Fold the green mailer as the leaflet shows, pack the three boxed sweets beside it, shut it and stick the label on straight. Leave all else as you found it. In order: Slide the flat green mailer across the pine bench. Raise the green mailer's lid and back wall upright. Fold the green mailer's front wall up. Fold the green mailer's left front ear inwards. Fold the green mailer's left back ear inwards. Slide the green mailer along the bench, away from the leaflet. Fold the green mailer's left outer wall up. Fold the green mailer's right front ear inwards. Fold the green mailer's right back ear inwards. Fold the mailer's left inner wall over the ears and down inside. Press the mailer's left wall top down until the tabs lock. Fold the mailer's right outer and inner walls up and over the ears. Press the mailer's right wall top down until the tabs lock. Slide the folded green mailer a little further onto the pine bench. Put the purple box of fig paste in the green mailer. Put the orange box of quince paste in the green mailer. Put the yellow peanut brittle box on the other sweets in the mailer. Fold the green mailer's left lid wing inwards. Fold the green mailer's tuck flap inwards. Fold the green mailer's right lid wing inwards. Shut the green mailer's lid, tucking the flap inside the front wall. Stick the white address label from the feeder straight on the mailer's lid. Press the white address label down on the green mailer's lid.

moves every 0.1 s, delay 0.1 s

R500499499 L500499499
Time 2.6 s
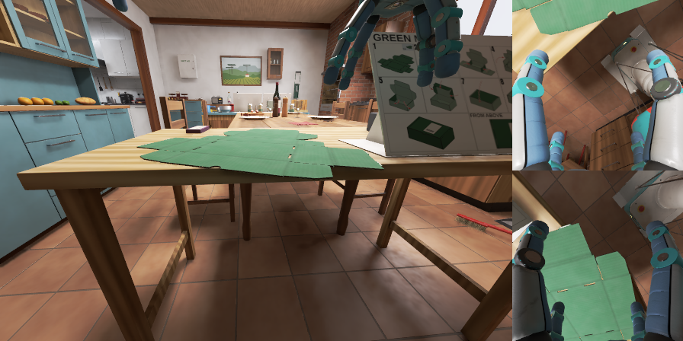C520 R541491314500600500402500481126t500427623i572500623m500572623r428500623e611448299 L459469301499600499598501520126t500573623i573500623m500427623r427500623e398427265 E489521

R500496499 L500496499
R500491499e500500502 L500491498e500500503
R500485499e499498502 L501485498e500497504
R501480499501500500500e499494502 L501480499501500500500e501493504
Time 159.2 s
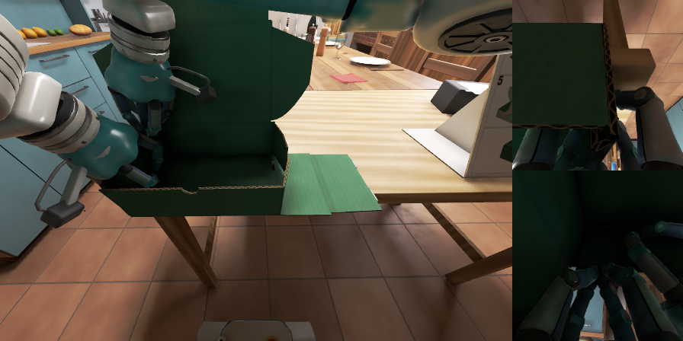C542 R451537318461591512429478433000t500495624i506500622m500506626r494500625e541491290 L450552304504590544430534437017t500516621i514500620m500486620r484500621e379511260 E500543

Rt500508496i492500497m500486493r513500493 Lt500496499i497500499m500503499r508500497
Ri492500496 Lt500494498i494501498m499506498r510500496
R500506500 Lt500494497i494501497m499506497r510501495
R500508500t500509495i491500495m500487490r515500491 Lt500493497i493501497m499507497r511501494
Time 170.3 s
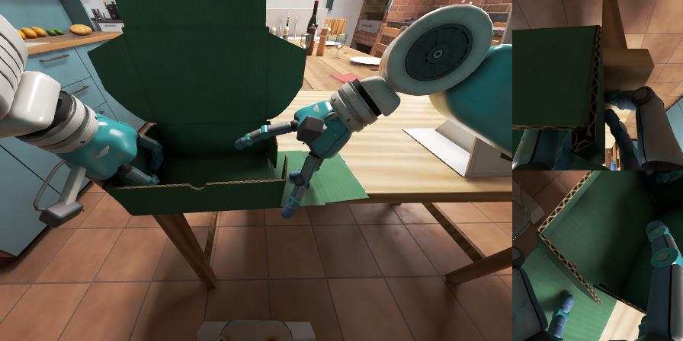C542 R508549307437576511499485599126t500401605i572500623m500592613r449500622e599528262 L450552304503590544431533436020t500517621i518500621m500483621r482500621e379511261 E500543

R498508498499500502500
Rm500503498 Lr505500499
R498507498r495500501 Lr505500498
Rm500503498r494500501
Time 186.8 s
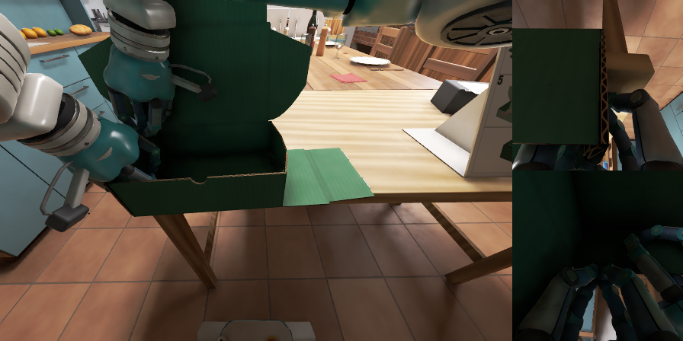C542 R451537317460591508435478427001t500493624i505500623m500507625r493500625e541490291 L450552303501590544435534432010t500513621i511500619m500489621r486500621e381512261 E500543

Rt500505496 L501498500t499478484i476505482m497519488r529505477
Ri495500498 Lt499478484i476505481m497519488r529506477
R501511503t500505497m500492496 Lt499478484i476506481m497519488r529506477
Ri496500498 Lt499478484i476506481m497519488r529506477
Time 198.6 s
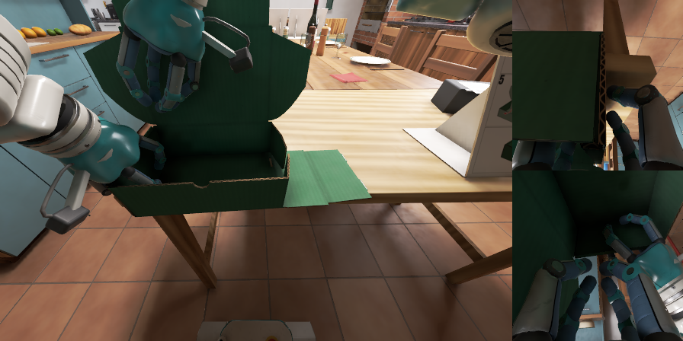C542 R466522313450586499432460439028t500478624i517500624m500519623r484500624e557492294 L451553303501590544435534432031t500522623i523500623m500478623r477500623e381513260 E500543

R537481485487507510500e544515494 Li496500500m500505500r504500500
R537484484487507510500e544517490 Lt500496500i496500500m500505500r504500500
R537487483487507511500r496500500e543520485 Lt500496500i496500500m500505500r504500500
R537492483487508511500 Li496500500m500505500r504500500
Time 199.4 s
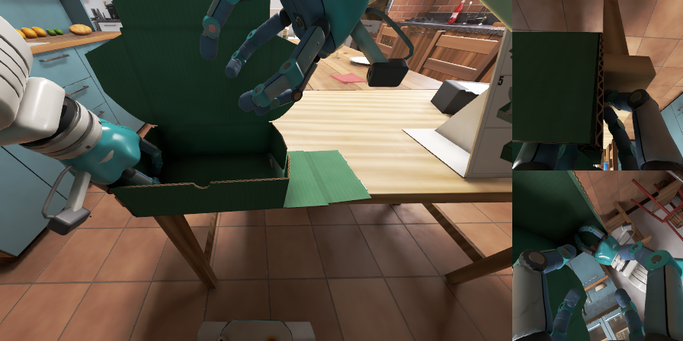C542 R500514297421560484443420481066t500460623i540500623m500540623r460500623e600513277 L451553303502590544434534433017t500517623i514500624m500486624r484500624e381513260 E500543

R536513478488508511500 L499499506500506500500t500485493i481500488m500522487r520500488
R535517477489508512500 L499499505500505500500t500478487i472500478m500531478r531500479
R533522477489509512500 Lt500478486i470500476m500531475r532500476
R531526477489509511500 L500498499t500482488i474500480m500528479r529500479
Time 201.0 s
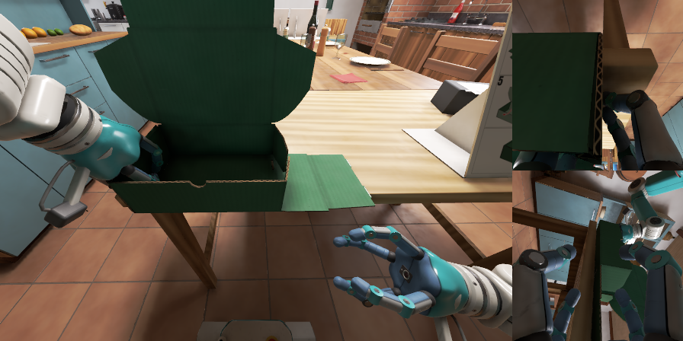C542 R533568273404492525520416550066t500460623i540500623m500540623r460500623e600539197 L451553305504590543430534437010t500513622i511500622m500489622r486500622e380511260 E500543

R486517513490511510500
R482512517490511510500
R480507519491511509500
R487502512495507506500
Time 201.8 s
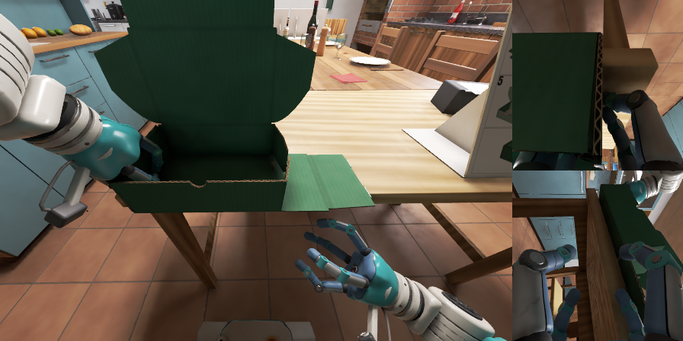C542 R524575282412482545544430557066t500460623i540500623m500540623r460500623e585544199 L451553305504590543430534437010t500513622i511500622m500489622r486500622e380511260 E500543

R499492513
R499491515
R500490514499499498500
R506482508497498493500e525495501
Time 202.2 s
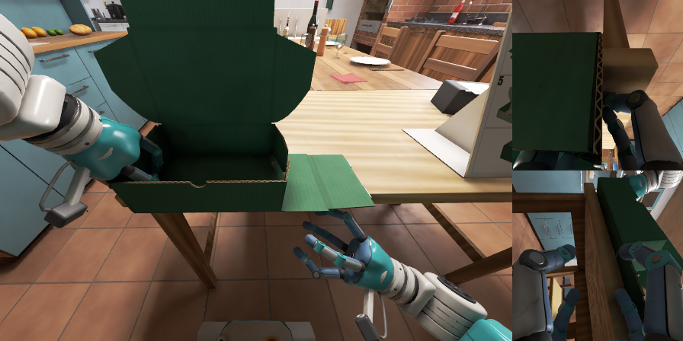C542 R524572287412483545543430558066t500460623i540500623m500540623r460500623e585544202 L451553305504590543430534437010t500513622i511500622m500489622r486500622e380511260 E500543

R512473501494496488500e543488495
R511469497493494485500e551483500
R507468498494493485500e553480513 Lt500483490i478499486m500525482r527499481
R504472500498491486500e549479525 Lt500481487i475499483m500528479r530499477
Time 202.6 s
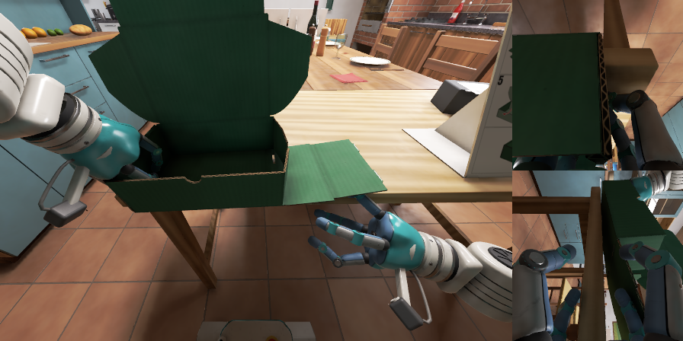C542 R528561288408503539525429566066t500460623i540500623m500539623r460500623e601540202 L451553305504590543430534437010t500513622i511500622m500489622r486500622e380511260 E500543

R503477501501489486500e541479532 Lt500479485i473499480m500530476r533499474
R501480503502488487500e533479535 Li473499481r532499475
R500481504504488487500e526480537 Li473499481r532499474
R498481506505487487500m500502501 Li473499481r532499474
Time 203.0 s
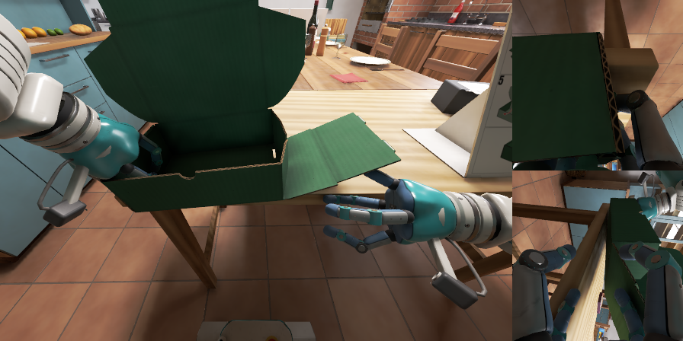C542 R529552288406523524499425567065t500460623i540500623m500538623r460500623e620530215 L451553305505590543431534437009t500513622i512500622m500490622r486500623e379511260 E500543

R496481510505486488500m500503501
R493481514506486489500
R490481517505486490500m500504500
R485480519500490492500m500505500
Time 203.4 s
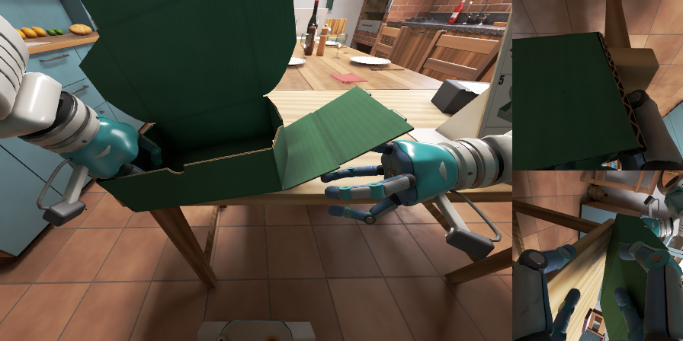C542 R527545293408538507473422557064t500460623i540500623m500537624r460500623e626523233 L451553305506590543431535436010t500514622i512500622m500490622r485500623e379511260 E500543

R480480520495496493500 Li474499482m500529478r534499473
R477482518492500494500m500507500
R474484517490503493500m500508500 Lt500477484i474499483m500527478r536499471
R471488513491505490500m500510501
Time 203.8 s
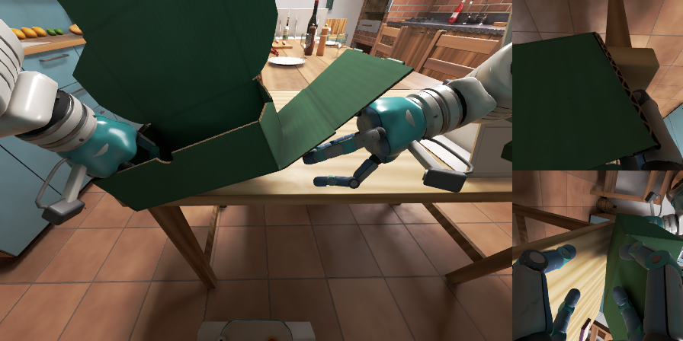C542 R518538302413549500462433564060t500460623i540500623m500533622r460500623e620517256 L450552305508590543433537436009t500514622i512500621m500492622r483500624e378510259 E500543

R470493509494506486500m500513501 Lm500526480r537500470
R475497504497504483500m500514501 Lt500478485i470500479m500528477r536500473
R481499502500502482500m500514501
R484500500501501481500i507500501m500515500
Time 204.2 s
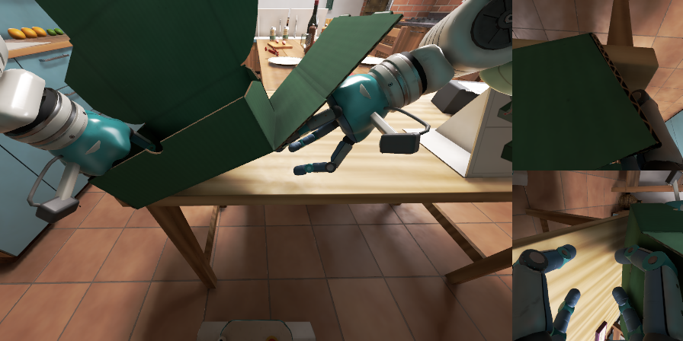C542 R512539305427568503452446570063t500460623i535500623m500537623r460500623e613512269 L450552305513589544435541436009t500514622i513500621m500492621r482500625e376510256 E500543

R485501499501501481500i507500501
R484501499501500480500i507500500m500510499
R484500498501499480500
R486497497501499486500m500505500
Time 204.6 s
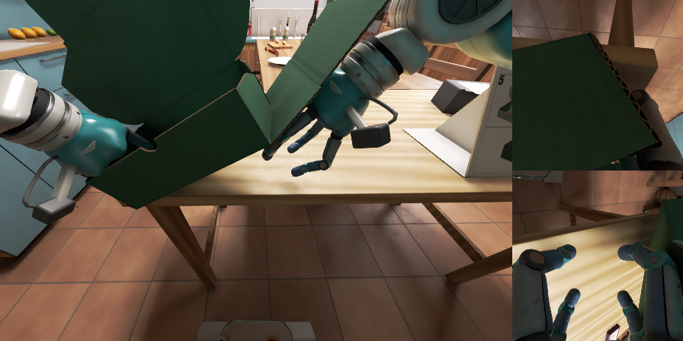C542 R510541306447585505442459570071t500460623i539500624m500545624r460500623e606507278 L449552305514588544436543436009t500514622i513500621m500492621r482500625e374509255 E500543

Rm500504500
Ri506500499m500502499
hold
R489494498500498498500m500501499
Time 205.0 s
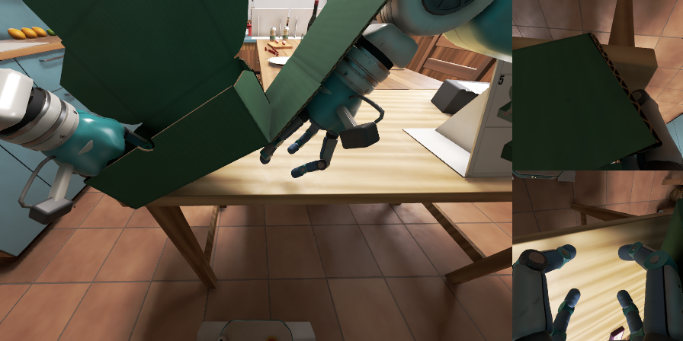C542 R510542306451587506440461570070t500460623i539500623m500543624r460500623e604506280 L449551305515588544436543436009t500514622i513500621m500492621r482500625e374509255 E500543

R491492498500498504500m500502499
R493490497500498512500m500502499
R495489497499497516500
R498488497499497517500
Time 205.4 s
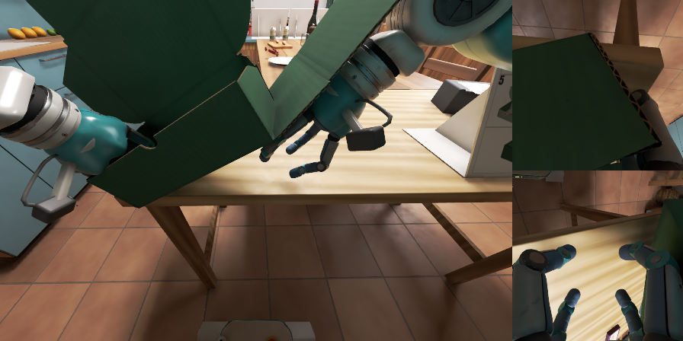C542 R510541305440580505445455570067t500460623i540500623m500540623r460500623e607508277 L451551305517588544436544437009t500514622i513500621m500492621r482500625e375509255 E500543

R500486498499498518500
R503486498499498519500
R509489496501496519500
R517492493504494518500
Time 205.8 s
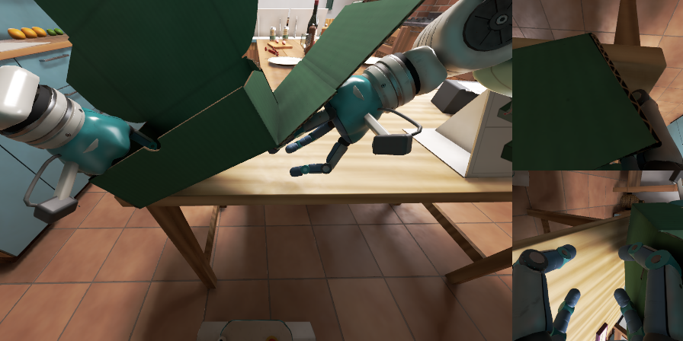C542 R512538304421562501456443570064t500460623i539500623m500537622r460500623e614513267 L451551305515588544435543437009t500514622i513500621m500492621r482500625e376510256 E500543

R522498489508493515500i506500500m500508501
R524506485511494511500i502500500m500509501
R522511482510497508500i497500501m500509501
R520514480509500507500m500508501
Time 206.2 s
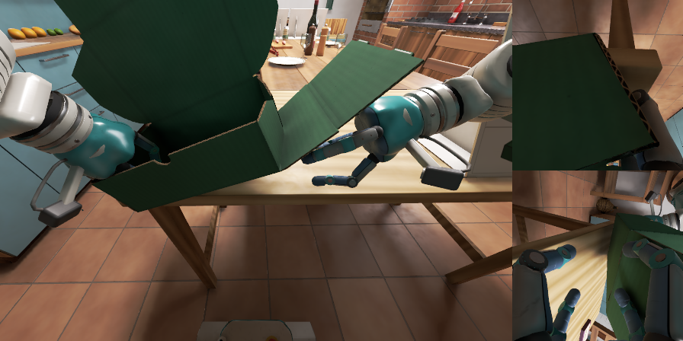C542 R522540298410544500464427558067t500460623i544500623m500540623r460500623e623518249 L451553304509590544431537438009t500514622i512500621m500491622r483500624e378510258 E500543

R517516479504505507500i496500500m500506500
R512517480498511508500
R508517483495514510500m500502500 Lt500478486i472500479m500528477r533500475
R506517486495514512500m500501500 Lt500484491i479500487m500521485r525500484
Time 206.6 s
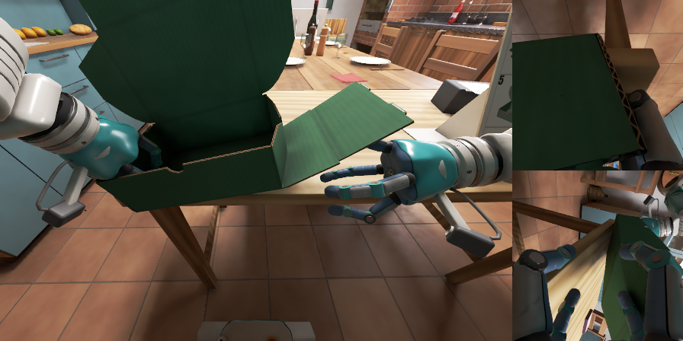C542 R528547291407535511478423560071t500460623i540500623m500545623r460500623e626521235 L451553305506590543430535438009t500514622i511500621m500491622r484500624e379511260 E500543

R503517491495513512500m500499500
R501516494496512513500m500498500 Lr525500485
R499517496497512514500m500497500 Lm500522484
R498518497498512514500m500497500
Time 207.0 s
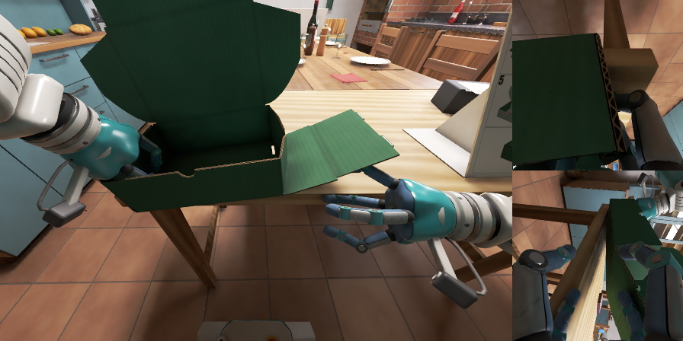C542 R529554288406518527506426567070t500460623i540500623m500544623r460500623e621529216 L451553305505590543430534437009t500513622i511500622m500491622r484500623e379511260 E500543

R497522498500511514500m500497500 Lt500483490i477499484m500524482r526499484
R495526500504509514500m500497500 Lt500481488i474499481m500527479r529499481
R492529501507507515500 Lt500479486i472499477m500530475r532499478
R488529501507505515500m500499500 Li472499477m500529476r532499478
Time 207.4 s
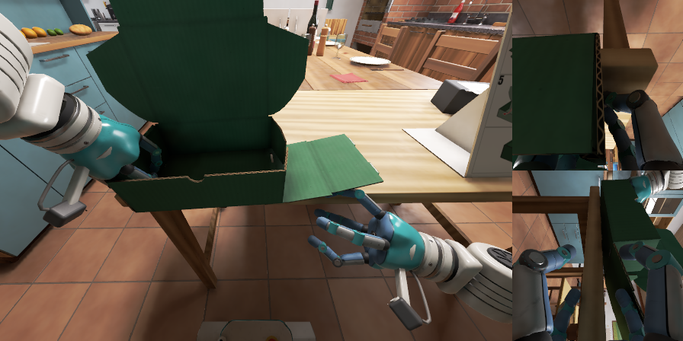C542 R527564288409496541532429563067t500460623i540500623m500540623r460500623e602539203 L451553305504590543430534437008t500513622i511500621m500491622r485500623e380511260 E500543

R489519501505503510500 Li472499477r532499478
R495507501 Li472499477r531499478
hold
Li471499476m500529475r531499478
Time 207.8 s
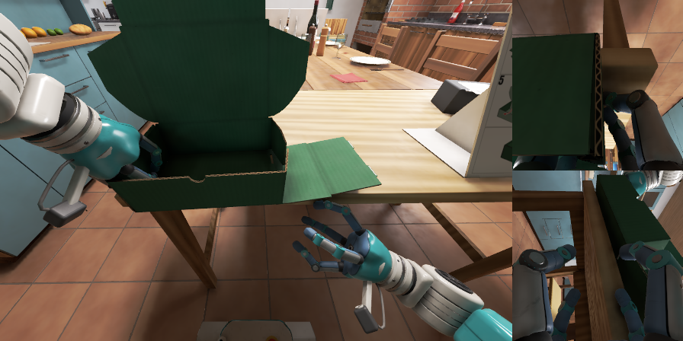C542 R524571288412482544543430558066t500460623i540500623m500540623r460500623e587544204 L451553305504590544430534437008t500513622i511500621m500491622r485500623e380511260 E500543

Lt500481488i474499479m500527478r529499481
Lt500491495i487499492m500514492r514499493
Lt500501500i501500500m500499500r499500500
Lt500502500i502500500m500498500r498500500
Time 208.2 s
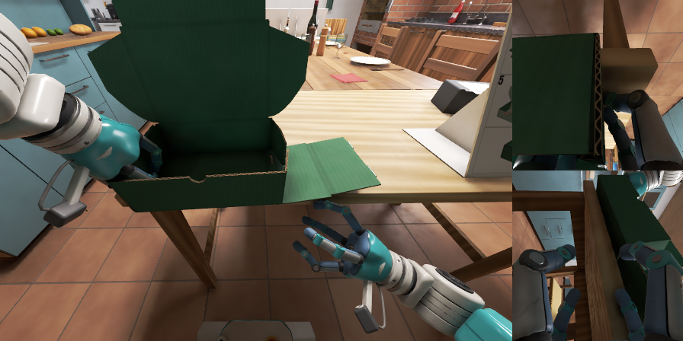C542 R524571288412483544542430558066t500460623i540500623m500540623r460500623e587544204 L451553305504590543430534437009t500513622i511500621m500491622r484500623e380511261 E500543

Lt500503500i503500500m500497500r497500500
Lt500503500i503500500m500497500r497500500
Lt500510500i511500500m500487500r490500500
Lt500521500i523500500m500475499r481500499
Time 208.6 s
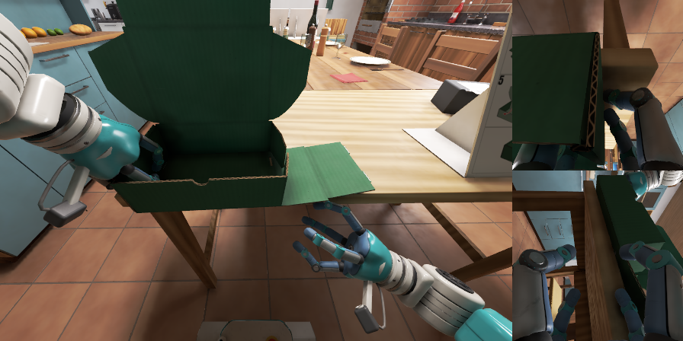C542 R524571288412483544542430558066t500460623i540500623m500540623r460500623e587544204 L451553305504590543430534437017t500517622i515500622m500487622r481500623e380511260 E500543

Lt500521501i525500501m500473500r479500500
Li518500501m500482501r485500500
Li509500501r493500500
Li503500500
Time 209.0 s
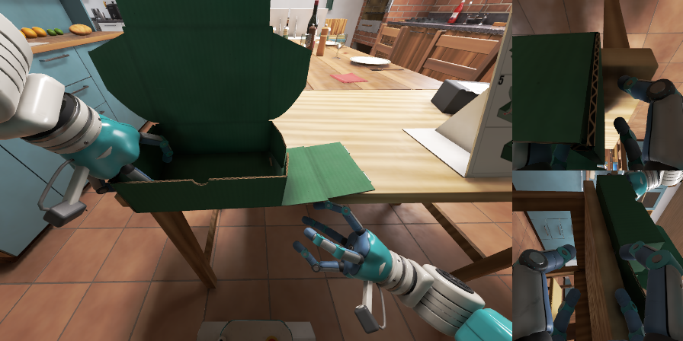C542 R524571288412483544542430558066t500460623i540500623m500540623r460500623e587544204 L451553305504590543430534437063t500539623i538500623m500462623r461500623e380511260 E500543

hold
hold
hold
L501485499500501499500
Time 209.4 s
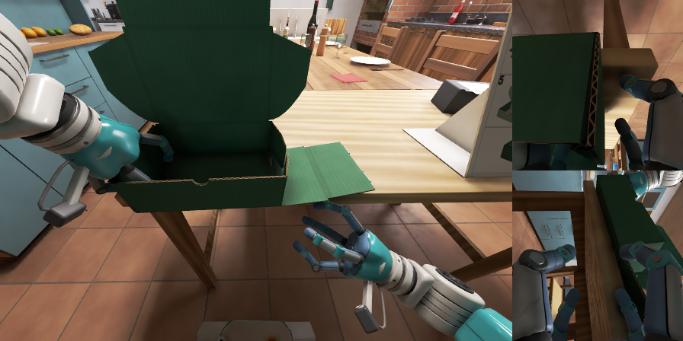C542 R524571288412483544542430558066t500460623i540500623m500540623r460500623e587544204 L451553305504590543430534437066t500540623i540500623m500461623r461500623e380511260 E500543

L502466498498503498500
L502456497497505497500
L502455497496506495500
L511463504493503496500
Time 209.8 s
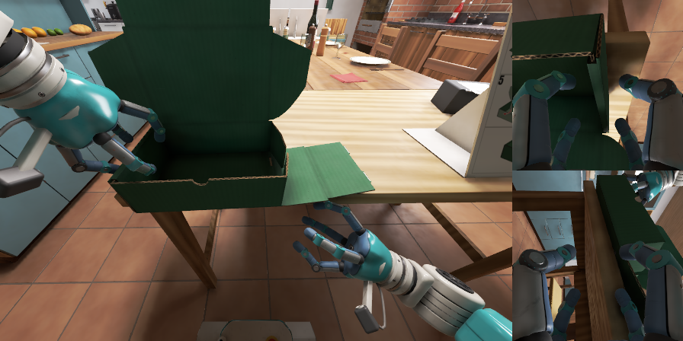C542 R524571288412483544542430558066t500460623i540500623m500540623r460500623e587544204 L452539304510591540428535440066t500540623i540500623m500461623r461500623e378505264 E500543

L522476513489500499500
L530493512486500501500
L531508502485502502500
L526522495486501503500
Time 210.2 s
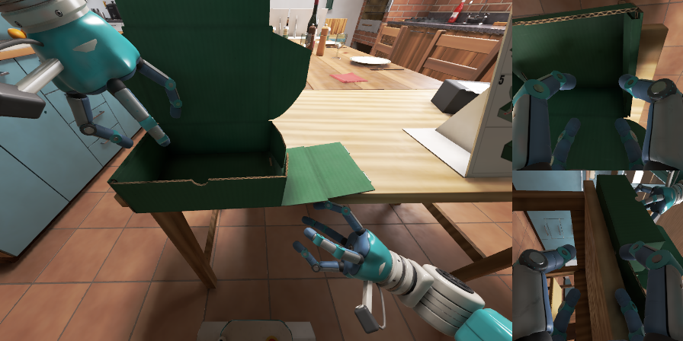C542 R524571288412483544542430558066t500460623i540500623m500540623r460500623e587544204 L462532307513596523427525436066t500540623i540500623m500461623r460500623e386501275 E500543

L521532494487499505500e524504512
L515537497489496507500e521501511
L510536500490493508500e521506507
L505529500493495505500
